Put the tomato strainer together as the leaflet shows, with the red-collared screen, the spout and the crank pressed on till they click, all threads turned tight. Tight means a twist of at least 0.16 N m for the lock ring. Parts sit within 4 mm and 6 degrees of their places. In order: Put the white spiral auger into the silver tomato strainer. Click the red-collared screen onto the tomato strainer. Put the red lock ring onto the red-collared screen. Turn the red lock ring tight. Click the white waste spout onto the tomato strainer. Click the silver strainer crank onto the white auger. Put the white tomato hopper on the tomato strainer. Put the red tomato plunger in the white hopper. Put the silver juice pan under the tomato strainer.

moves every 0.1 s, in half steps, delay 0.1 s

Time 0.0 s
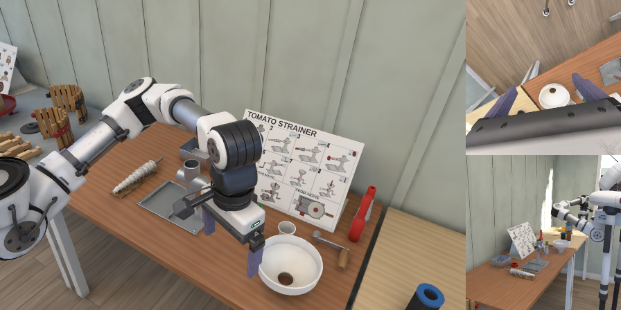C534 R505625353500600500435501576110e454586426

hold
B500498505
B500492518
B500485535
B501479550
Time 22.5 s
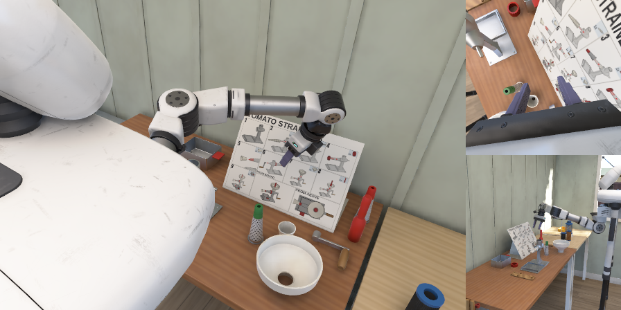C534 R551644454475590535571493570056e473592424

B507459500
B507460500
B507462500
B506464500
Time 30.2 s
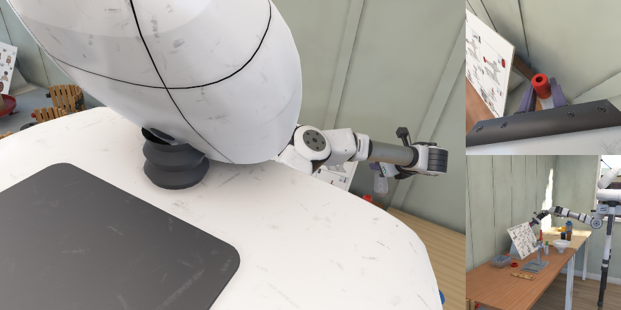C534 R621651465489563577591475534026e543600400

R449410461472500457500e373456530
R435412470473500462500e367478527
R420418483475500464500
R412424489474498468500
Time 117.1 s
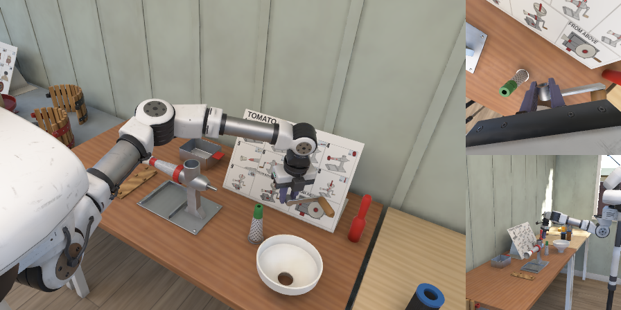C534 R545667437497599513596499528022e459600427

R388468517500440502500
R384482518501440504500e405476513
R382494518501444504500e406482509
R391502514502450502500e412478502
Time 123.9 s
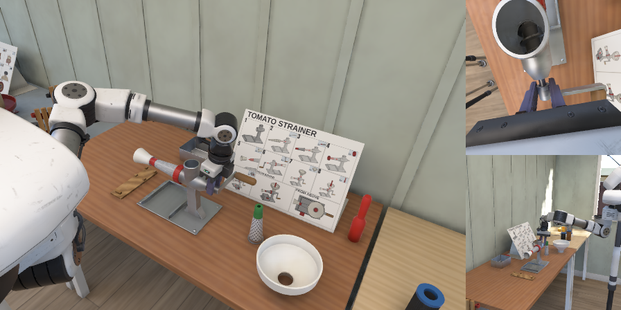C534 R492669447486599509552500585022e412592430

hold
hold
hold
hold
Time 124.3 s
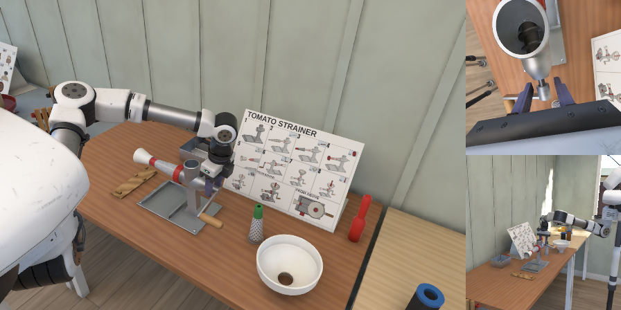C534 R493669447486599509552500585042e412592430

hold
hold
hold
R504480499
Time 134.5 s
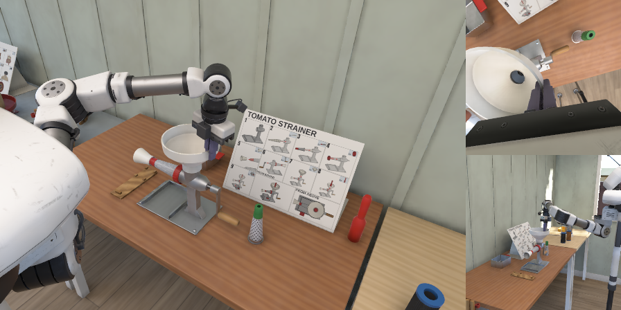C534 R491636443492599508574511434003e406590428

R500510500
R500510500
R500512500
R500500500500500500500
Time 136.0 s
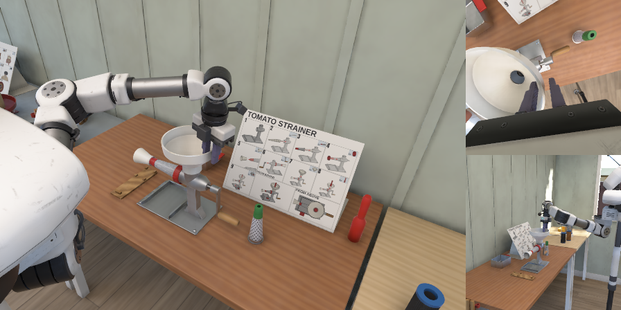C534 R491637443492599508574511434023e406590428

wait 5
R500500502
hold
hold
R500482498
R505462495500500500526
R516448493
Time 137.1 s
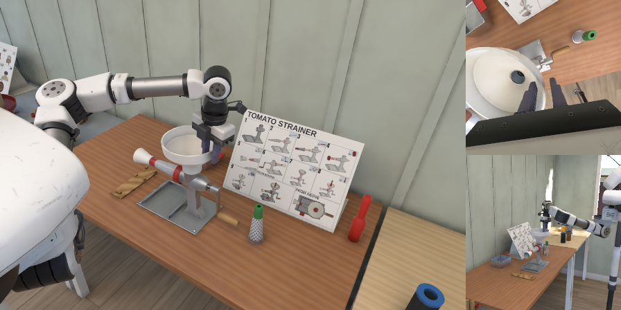C534 R491637443492599508574511434026e406590428

R531446490
R567456484500500498500
R602468481505500495500
R621482481511502488500
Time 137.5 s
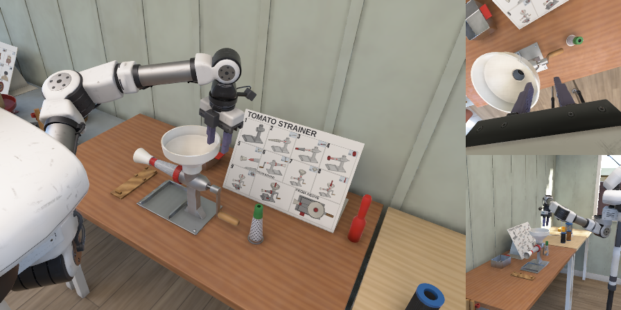C534 R499625441493599509575511434049e414584427

R627494482514504483500
R627506482517504479500
R627514482517502477500
R624524484520502476500e575518495
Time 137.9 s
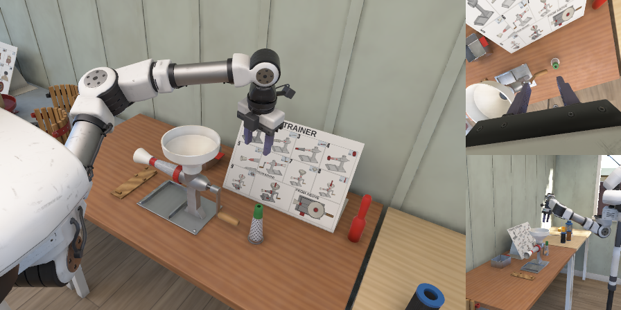C534 R526623436504598518574509434052e434582427

R622534483520504476500e577546502
R620542485517504477500e576552500
R617548486517504477500e572540491
R616552486519504477500e571534484
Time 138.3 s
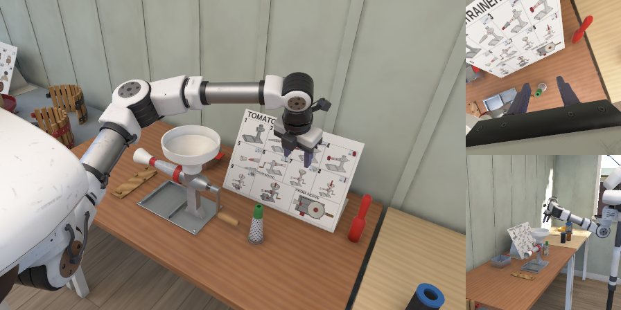C534 R553630432520593530574505433052e451589426

R612556485519504477500
R610560485517502477500
R607562486517502479500
R599556486514504481500
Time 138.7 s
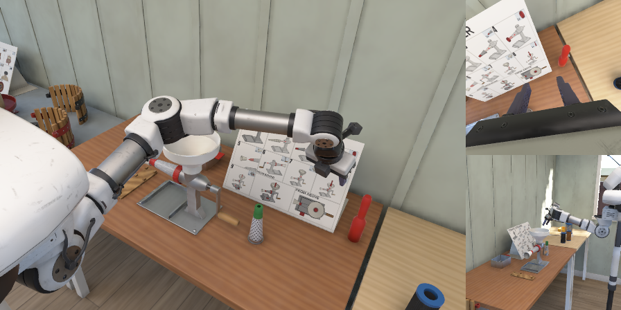C534 R577641429535584541573502432052e467597422

R584546487512504484500
R561532493509502488500
R540520494506500491500
R521510498
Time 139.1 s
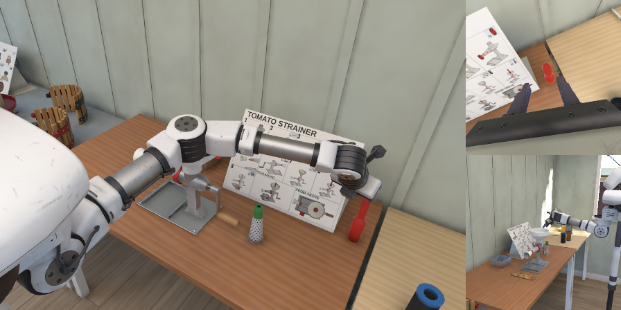C534 R596651426545576547572500431052e480604415

hold
hold
hold
hold
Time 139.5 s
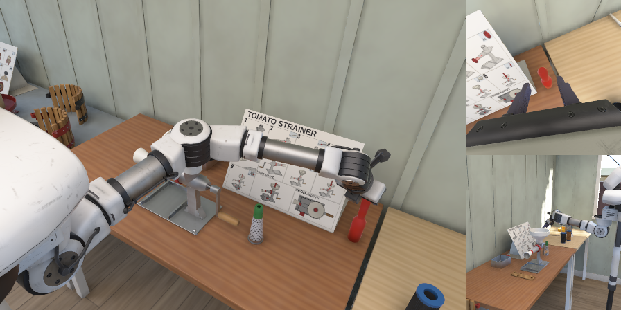C534 R598652426546575548572500431052e482605414

hold
hold
R510520510502502500500
R522538523
R529550529
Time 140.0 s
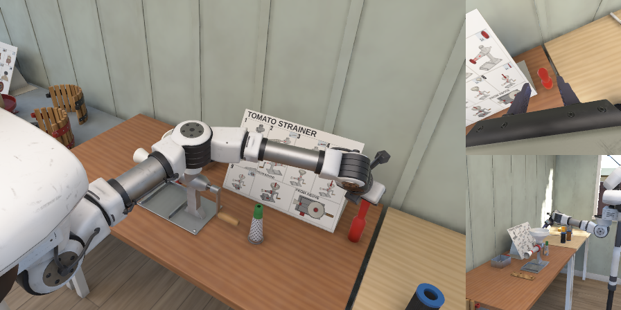C534 R599654427547574548572500430052e482606414

R530550531
R525546528
R522536523
R517524516
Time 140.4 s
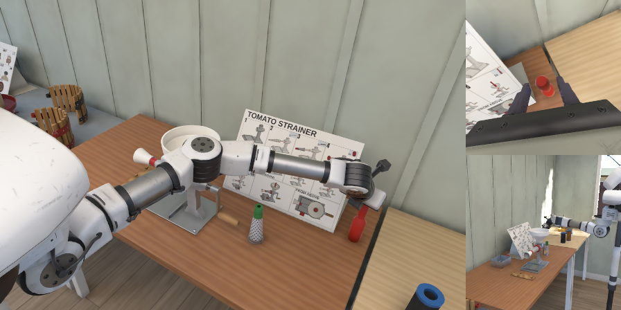C534 R606665434546574548572500430052e487614410

R508516510
R503506505
hold
R500500500
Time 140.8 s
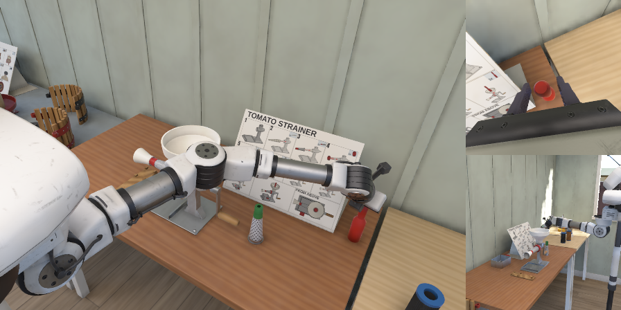C534 R607668436547574548572500430052e489617408

R500500500500500500460
R500500500500500500460
R500500500500500500460
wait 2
R500500500500500500460
hold
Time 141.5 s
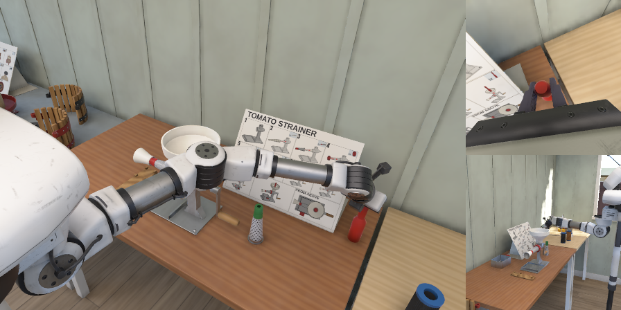C534 R607668436547574548571500430025e490617408

hold
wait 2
R500480500
R498452500500498500500
R488414499500494500500
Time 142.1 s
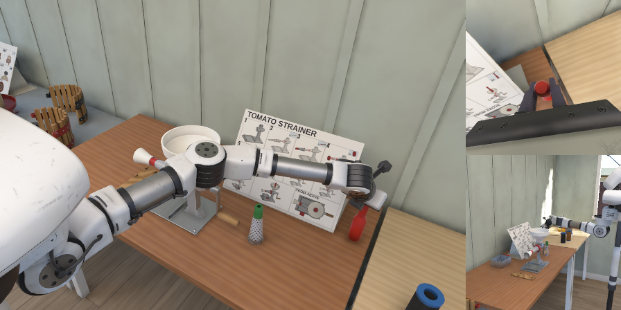C534 R607665436547574548572500430024e489616408

R471388500500488502500
R449382501498484502500
R430388501498484502500
R415396504498482502500
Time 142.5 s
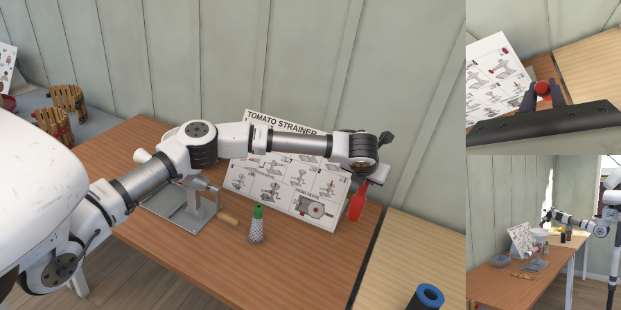C534 R599642436542575551578500437024e485604410

R404404508500482502500
R396412510500482500500
R391418514498484500500e421460534
R388424517498484502500e422474532
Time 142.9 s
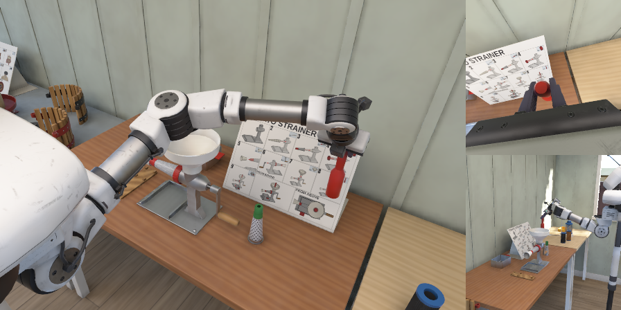C534 R578621437535575556585500447024e470590417

R386428519500484502500e419470526
R383432522500484502500
R380434524500484502500
R380438526500486500500
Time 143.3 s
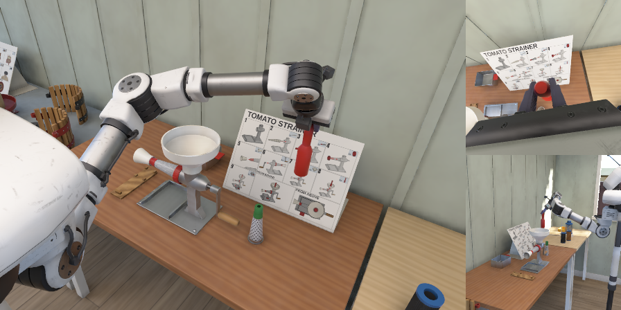C534 R553606442528576559590500457024e452583423

R378444527500486500500
R375448529500486500500
R373454528500486500500
R373460530500488502500e399494495
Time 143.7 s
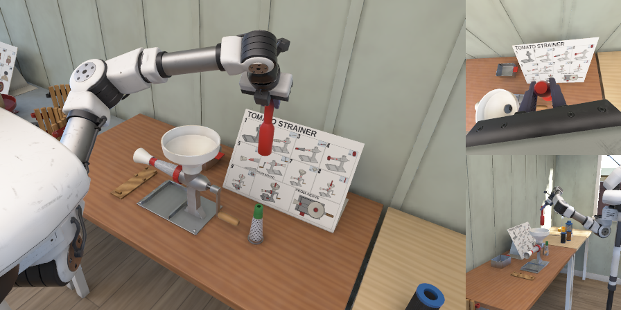C534 R526594447523575562594499466024e430577425

R373464532502488502500e397504492
R368474533502488500500
R370482534500488500500
R381494530500490500500
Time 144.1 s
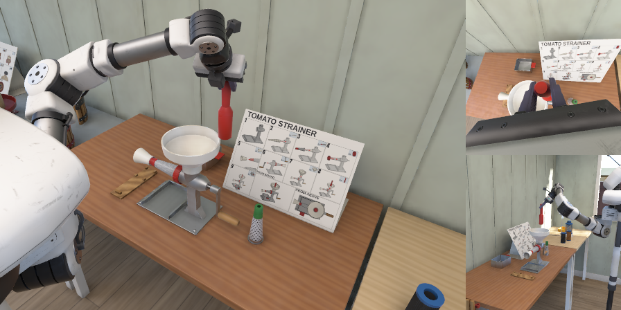C534 R498587454517574565597500474024e407577423

R397504525500492500500e411516475
R424508519500494500500e435512478
R450508512500496500500e458510485
R476504505
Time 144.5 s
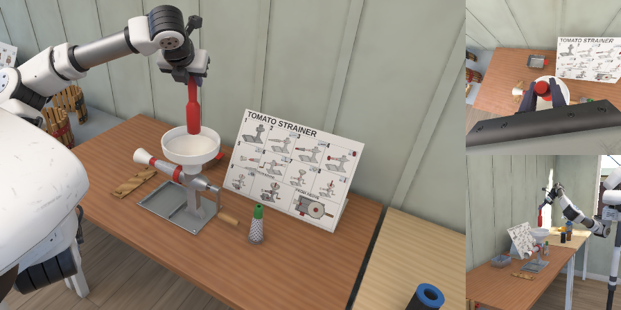C534 R479587459514574566598500480024e388580418

R493502503
hold
hold
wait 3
R502504500
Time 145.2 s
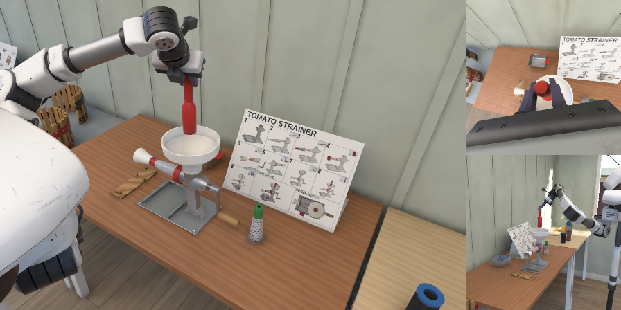C534 R477588460513574566598500480024e386581417

R502510500
R502530500
R502550500
R502568500
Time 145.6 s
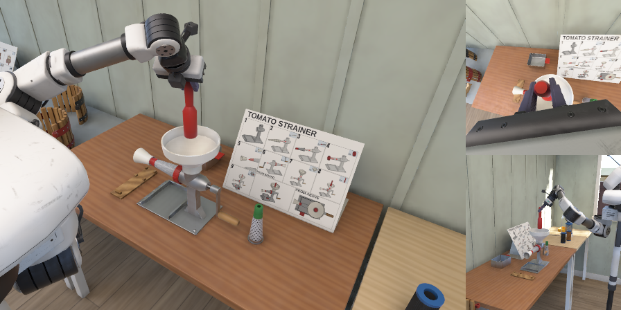C534 R477593460513574566598500480024e385583418

R500576500
R500566500
R500550500
R500532500
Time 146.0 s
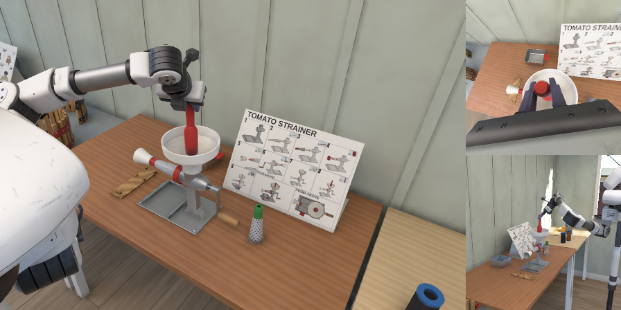C534 R477607460513574566598500480024e382589419

R498520500
R498510500
hold
hold
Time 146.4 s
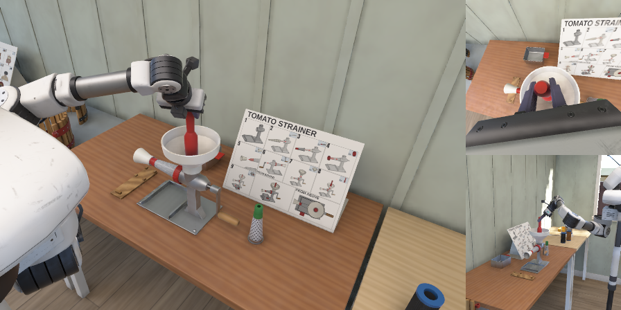C534 R477612460513574566598500480025e381592419

hold
R500502500
R500506500
R500510500
R500510500
R500510498
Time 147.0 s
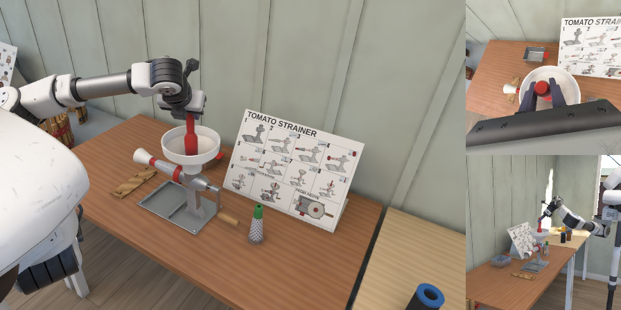C534 R477613460513574566598500480025e381592419

R500510498
R500512500
R500512500
R500512500498500502500
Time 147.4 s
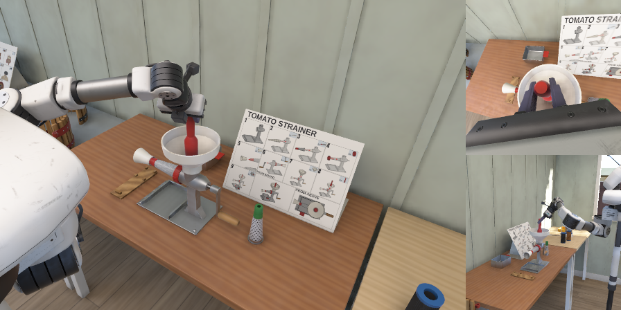C534 R477615460513574566598500480025e381593420

R500510500
R500510500
R500510500
R500510500
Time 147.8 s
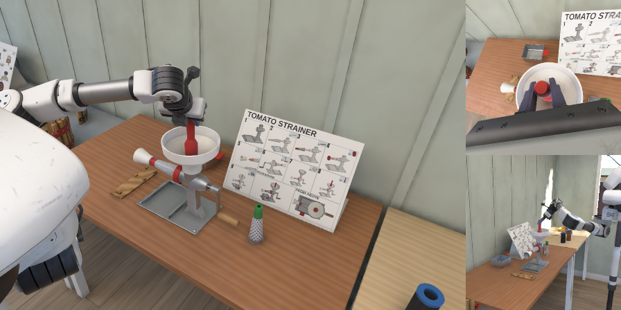C534 R477618460513575565598500480025e381594420

R502510500
R502512500
R502512502
R500510502498500502500
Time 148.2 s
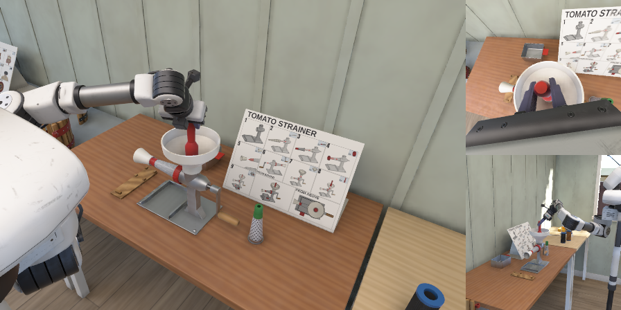C534 R477620460513575565598500480025e381595420

R500510502
R502510500
R502510500
R500510500
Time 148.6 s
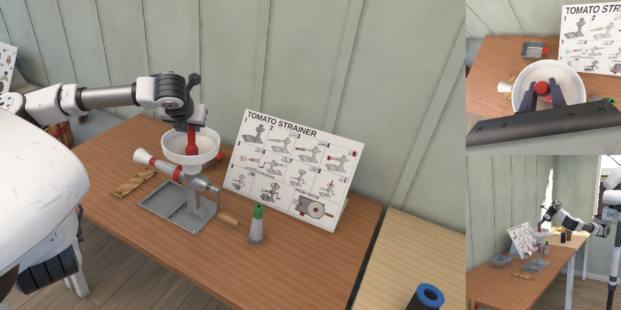C534 R478622460512576564598501480025e381596421

R500510502
R500510502
R500512500
R500512498
